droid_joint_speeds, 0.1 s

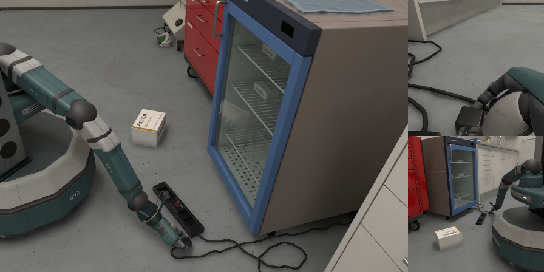R joints 92 101 49 -22 57, 76 -720 36, 49 -45 -75, -69 -72 -2, 13, tips 16 31 124, 16 73 124, 6 45 63. Torso joints 87. Camera -607 -1025 1103, 74 30 -61, 43 -90 9

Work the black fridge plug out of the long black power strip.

[0.00, 0.00, 0.00, 0.00, 0.00, 0.86, 0.001, -0.013, 0.003, 0.000, 0.032, 0.000, 0.000, 0.000, 0.000, 0.000]
